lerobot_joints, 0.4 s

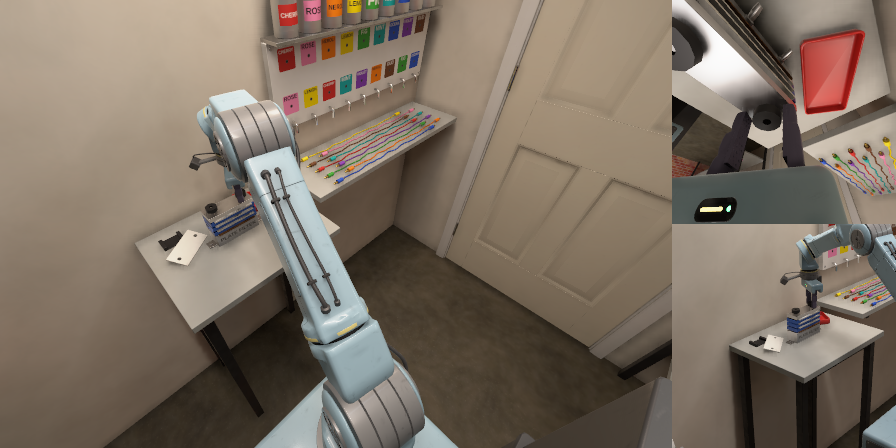R joints 12 45 -3 69 -19 77 80, 669 -150 121, 0 0 -100, 89 -45 0, 39. Torso joints 463. Base. Camera -1 128 634, 52 -50 -69, -70 -72 0
{"j1.pos": 12.2, "j2.pos": 45.5, "j3.pos": -3.2, "j4.pos": 69.0, "j5.pos": -19.4, "j6.pos": 77.3, "j7.pos": 79.6, "grip.pos": 54, "t1.pos": 462.7, "forward.pos": 0.0, "left.pos": 0.0, "turn_left.pos": 0.0}

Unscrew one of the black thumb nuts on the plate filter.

{"j1.pos": 5.8, "j2.pos": 45.0, "j3.pos": -17.2, "j4.pos": 71.8, "j5.pos": -8.2, "j6.pos": 77.1, "j7.pos": 123.4, "grip.pos": 54, "t1.pos": 462.7, "forward.pos": -0.2, "left.pos": 0.0, "turn_left.pos": 0.0}
